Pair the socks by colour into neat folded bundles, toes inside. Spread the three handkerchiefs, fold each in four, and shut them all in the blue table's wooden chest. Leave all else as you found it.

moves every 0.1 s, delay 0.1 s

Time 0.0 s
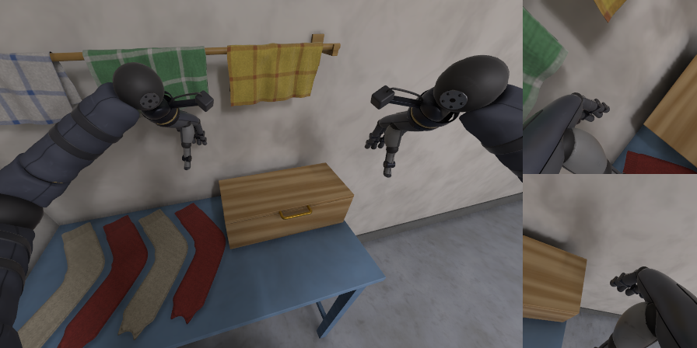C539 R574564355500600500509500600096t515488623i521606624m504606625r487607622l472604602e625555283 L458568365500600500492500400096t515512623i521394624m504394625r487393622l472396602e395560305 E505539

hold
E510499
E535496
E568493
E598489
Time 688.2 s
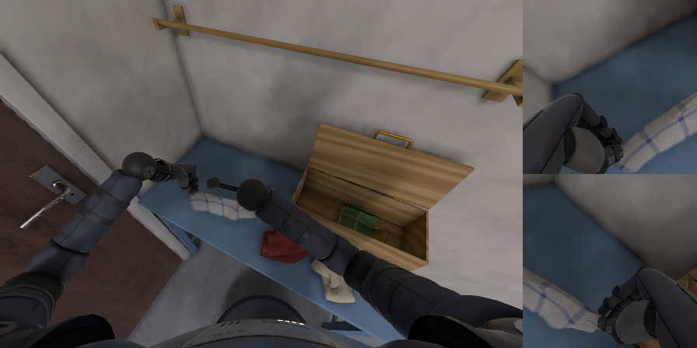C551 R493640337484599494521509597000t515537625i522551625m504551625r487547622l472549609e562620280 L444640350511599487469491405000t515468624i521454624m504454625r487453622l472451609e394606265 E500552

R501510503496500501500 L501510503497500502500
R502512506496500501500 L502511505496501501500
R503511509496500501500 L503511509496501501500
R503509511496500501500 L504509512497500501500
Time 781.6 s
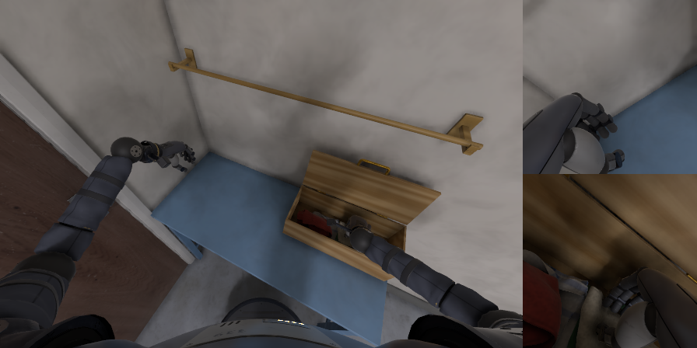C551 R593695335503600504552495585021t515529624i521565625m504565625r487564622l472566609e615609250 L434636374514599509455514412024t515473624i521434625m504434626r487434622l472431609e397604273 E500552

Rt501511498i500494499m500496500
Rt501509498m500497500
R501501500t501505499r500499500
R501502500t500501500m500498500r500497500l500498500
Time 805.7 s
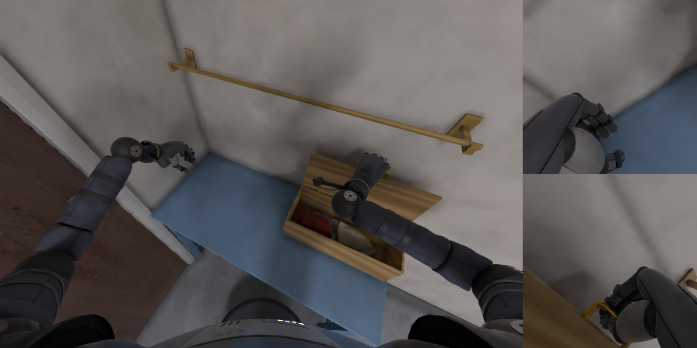C551 R592621359560563549530425559000t515542623i521550624m504548623r488554622l473549610e616601268 L434636373514599508455514412024t515473624i521434625m504434626r487434622l472431609e396604273 E500552

R491499484501499501500
R491499483502498501500
R491500482502498501500
R490501482502499501500
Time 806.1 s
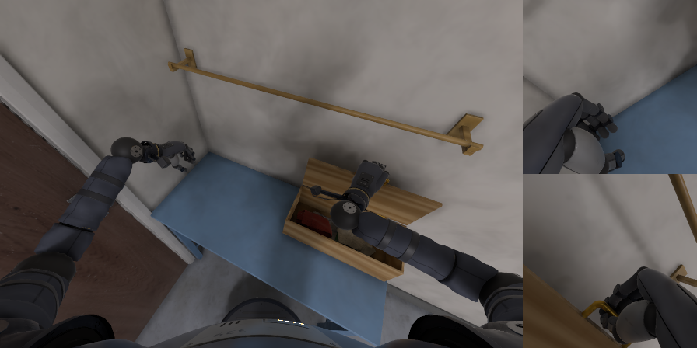C551 R588622352558562553529424558000t515543623i521551624m504548623r488553622l473549610e618602263 L434636373514599508455514412024t515473624i521434625m504434626r487434622l472431609e396604273 E500552

R490502481502499501500
R490503481501498502500
R490504481501498502500l500499499
R490504481502498501500e502501493
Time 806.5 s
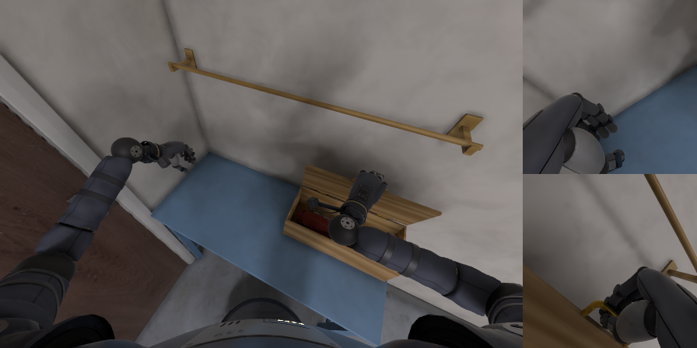C551 R584624344555562556529423557000t515542623i521551624m504548623r488553622l473549609e618603259 L434636373514599508455514412024t515473624i521434625m504434626r487434622l472431609e396604273 E500552

R491505482502498501500
R491506482502498502500
R490507481502498502500
R491507482502497502500
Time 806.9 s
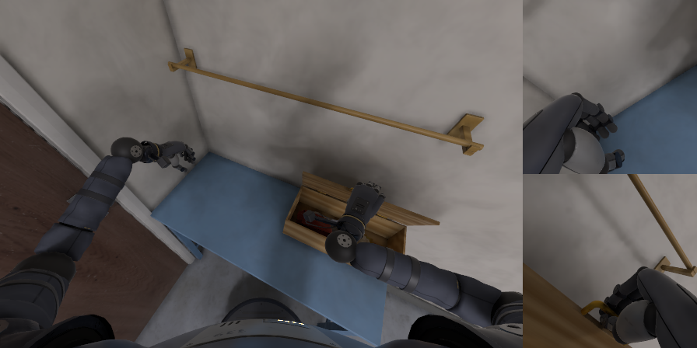C552 R580627336553560559528421555000t515542623i521550624m504548623r488553622l472549609e618604255 L434636373514599508455514412024t515473624i521434625m504434626r487434622l472431609e396604273 E500552

R492508483502497502500
R492509483502498503500
R492510484502498503500i499490496
R492511484502497502500e497505485
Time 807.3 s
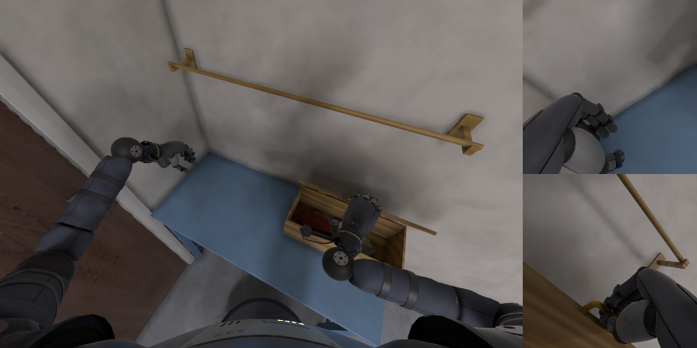C551 R577630330551560562527421554000t515541623i521550624m504548623r488554622l472549609e618605252 L434636373514599508455514412024t515473624i521434625m504434626r487434622l472431609e397604273 E500552

R493512485502497502500e496506483
R493512485502497503500m501496498
R493513486503497503500l500501501
R494514487503497503500
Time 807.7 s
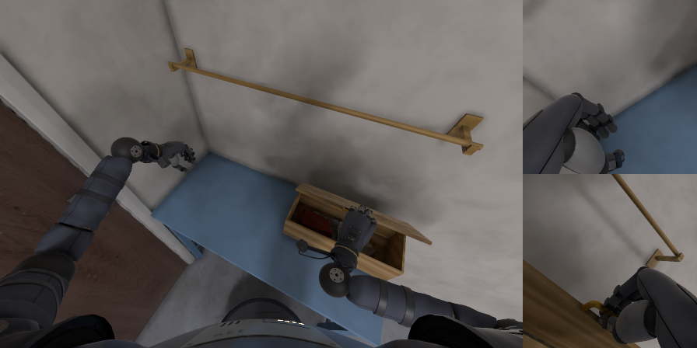C551 R573636323548558565526419553000t515541624i520550624m504549624r488554622l472548608e615609246 L434636373514599508455514412024t515473624i521434625m504434626r487434622l472431609e397604273 E500552

R494515487502496503500r500496498
R494516488502496503500
R495516489503496503500i500490495
R495516490503496504500
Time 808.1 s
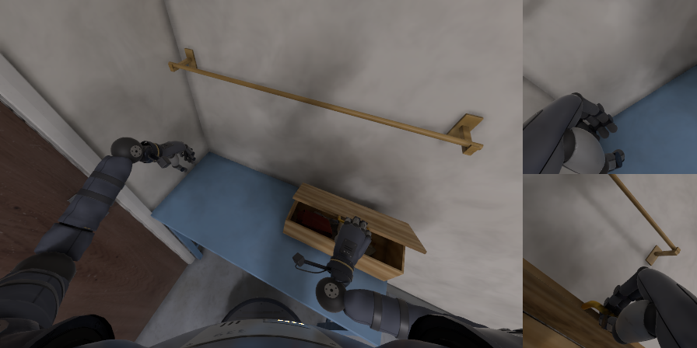C551 R571643318546557568525418552000t515540624i520550624m504549624r487554622l473547608e613611242 L434636374514599508455514412024t515473624i521434625m504434626r487434622l472431609e397604273 E500552

R496517491502496504500m500495497
R496517492502496504500
R497516493503496504500
R497515494503495503500
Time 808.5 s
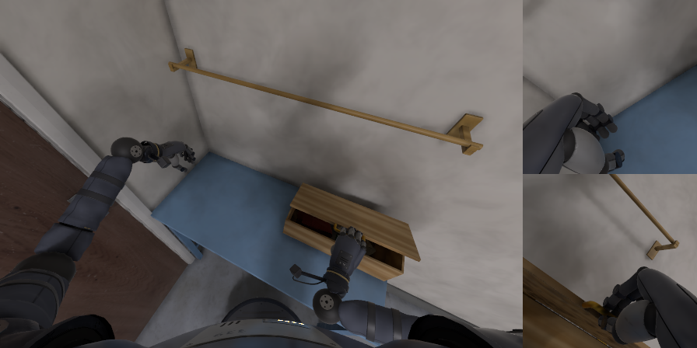C551 R569650314543556571525417550000t516539624i521550624m504550625r487554622l473546608e611613240 L434636374514599509455514412024t515473624i521434625m504434626r487434622l472431609e397604273 E500552

R497515495502495503500
R498514496502496504500
R498512497502496504500t502526488m501494496r501497499l499505502
R499510498502496504500e501499502
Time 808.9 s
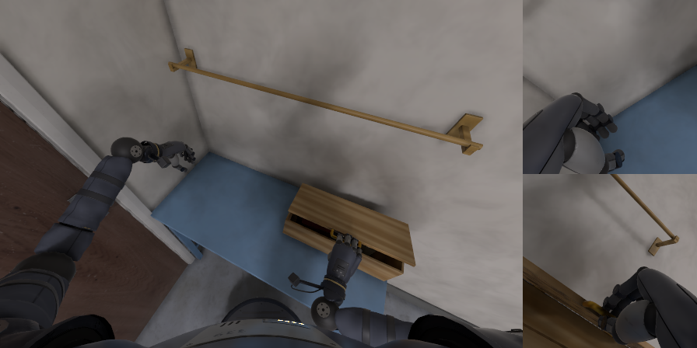C551 R568657311541555572524417550000t516538624i521550624m504550625r487554622l473545607e609614239 L434636374514599509455514412024t515473624i521434625m504434626r487434622l472431609e397604273 E500552

R499509499502496504500e502499503
R499506500502496503500
Rm500493495l498506503
R500500501
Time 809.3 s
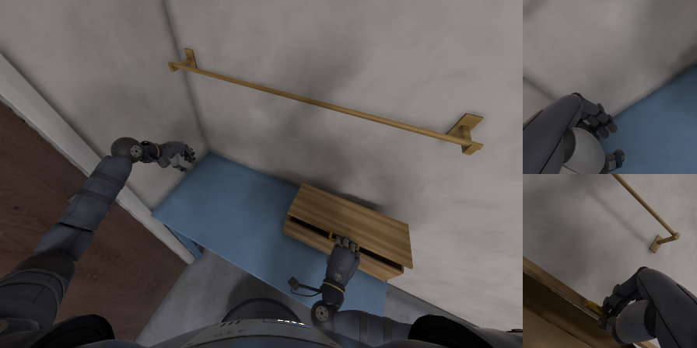C551 R567659311540555573524417549000t516538624i521551624m505551625r487554622l473546607e608615239 L434636374514599509455514412024t515473624i521434625m504434626r487434622l472431609e397604273 E500552

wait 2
R500500501501498503500
R500503500501499502500
R499504500501499502500
R499505500501499502500
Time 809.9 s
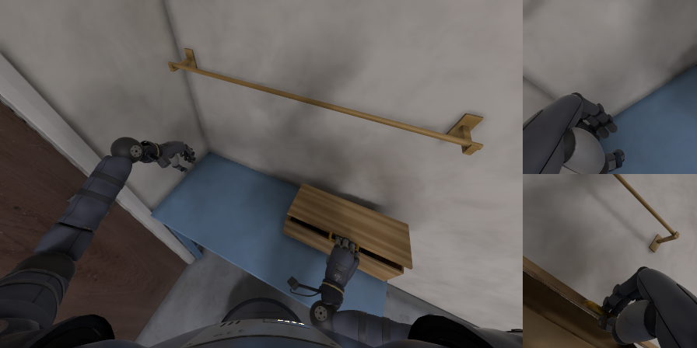C551 R567660310541555573525417549000t516539624i521551624m505551625r487554622l473546607e607615239 L434636374514599509455514412024t515473624i521434625m504434626r487434622l472431609e397604273 E500552

R499505499m500491495
R499505499501498501500
R499505499501498501500
R499505500
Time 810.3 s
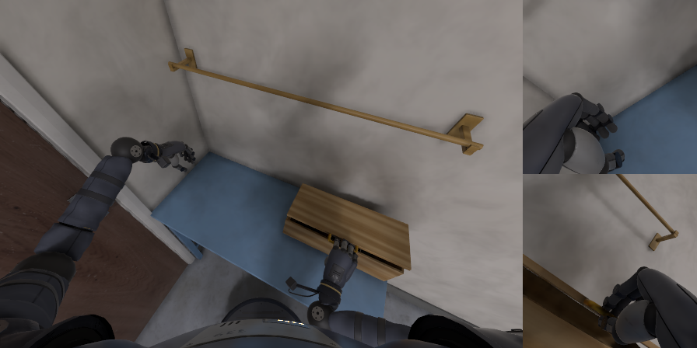C551 R567663310543554572525416549000t515539624i521551624m504551625r487555622l473546608e605617238 L434636373514599508455514412024t515473624i521434625m504434626r487434622l472431609e396604273 E500552

R499505500501499502500
R499505500501499501500e496502493
R499505499e496501491
R499506499e498501494
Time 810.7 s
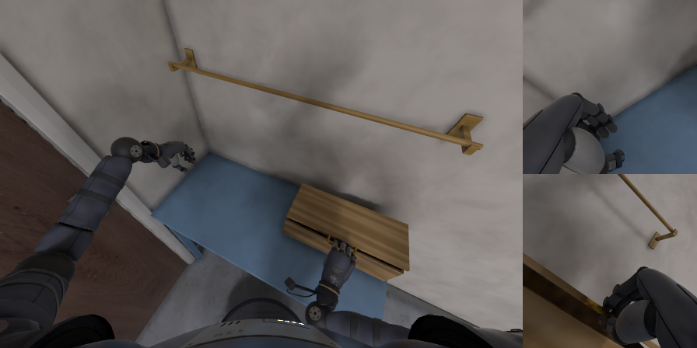C551 R567665310544554572525416548000t515539624i521551624m504551625r487555622l473546608e602618236 L434636374514599508455514412024t515473624i521434625m504434626r487434622l472431609e396604273 E500552

R499505499
R499505499
R499504500t503526488m501490494r501495498l498506503
R499504500
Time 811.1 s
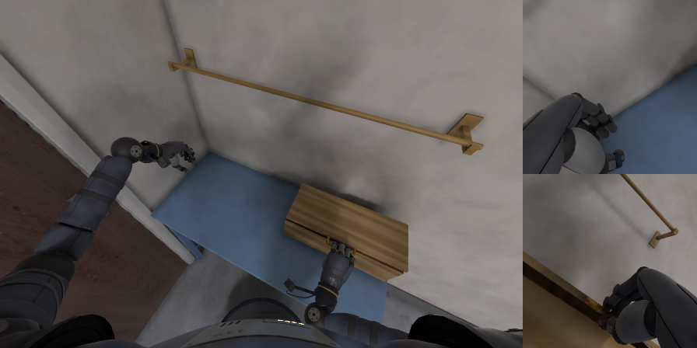C551 R566668309543554572525416548000t515539624i521551624m504551625r487555622l473546608e601619236 L434636373514599508455514412024t515473624i521434625m504434626r487434622l472431609e396604273 E500552

R499503500
R499503500501498502500
R499503500
R499503500
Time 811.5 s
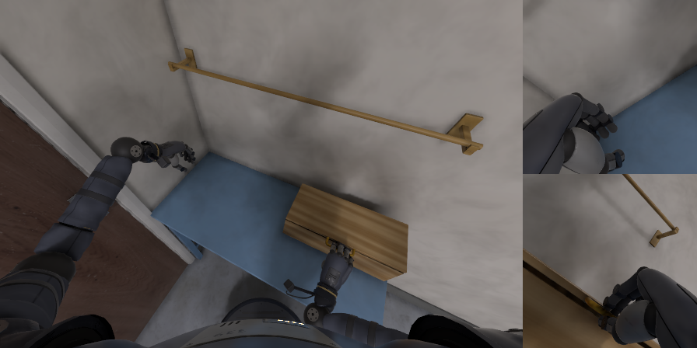C551 R566669309544553572525415547000t515539624i521551624m505551625r488555622l473546608e600620236 L434636373514599508455514412024t515473624i521434625m504434626r487434622l472431609e396604273 E500552

R499503500
R499502500501498501500
R499502500
R499502500
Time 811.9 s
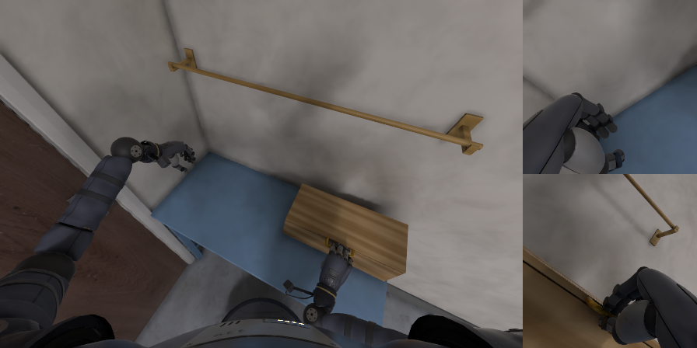C551 R566671309544553573525415547000t515539624i521551624m505551625r488555622l473546608e599620236 L434636374514599508455514412024t515473624i521434625m504434626r487434622l472431609e396604273 E500552

R499502500t503527488m500489493r500496498l497507503
R499502500
R499503500
R499503500
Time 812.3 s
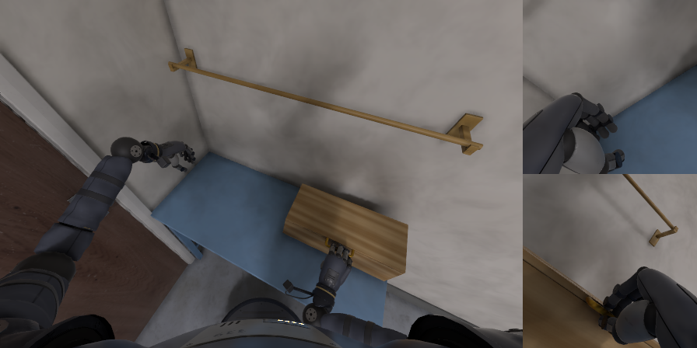C551 R566671309544552573524415547000t515539624i521551624m503551625r487555622l472546608e598620236 L434636374514599509455514412024t515473624i521434625m504434626r487434622l472431609e397604273 E500552

R499504500
hold
R500500501500500500500
hold
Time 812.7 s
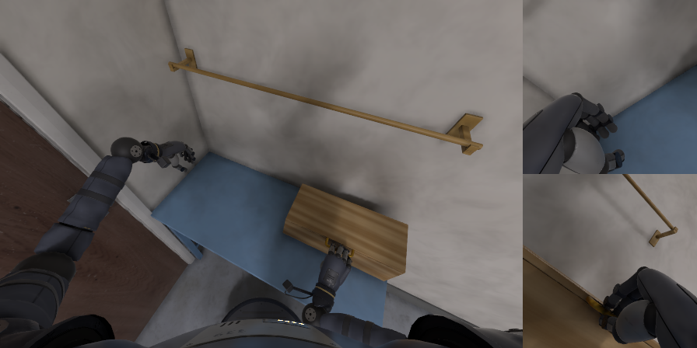C551 R566671309546552572524415547000t515540624i521551625m502551625r487556622l472547609e597621236 L434636374514599509455514412024t515473624i521434625m504434626r487434622l472431609e397604273 E500552

R500500500
Rt503526488m503488492r501494498l499504501
hold
hold
Rt502516493i499493497m503492495r501497499l500502501
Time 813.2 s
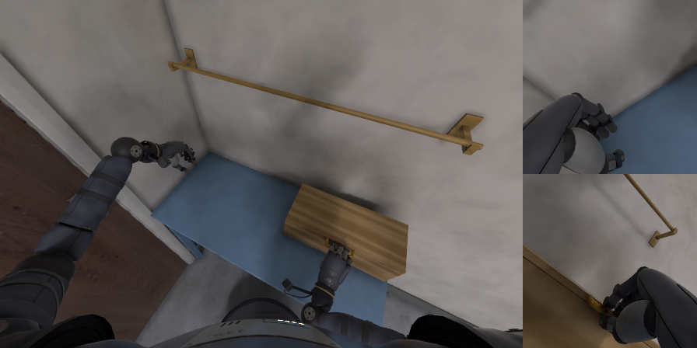C551 R566671309546552572524415547000t515540624i521551624m501551624r487555622l471548609e597621236 L434636373514599508455514412024t515473624i521434625m504434626r487434622l472431609e397604273 E500552

Rt500503499i500499499m501499499r500499500l500500501
Rt500499500i500501500m500501500r500501500l500501500
Rt500498500i500503500m499503500r500503500l499502500
Rt500497500i500504500m499503500r500504500l500504500
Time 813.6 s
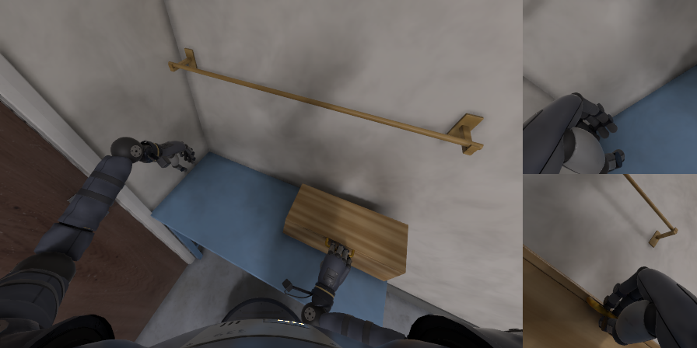C551 R566671309546552572524415547001t514538624i521553625m502553625r487557623l471548609e598621236 L434636374514599508455514412024t515473624i521434625m504434626r487434622l472431609e397604273 E500552

Rt500494500i500506500m499508500r500507500l501508500
Rt501487500i500515501m500515500r500511499l503526500
Rt501489500i500513501m500512500r500510500l502522500
Rm502509500r501504499l501513500
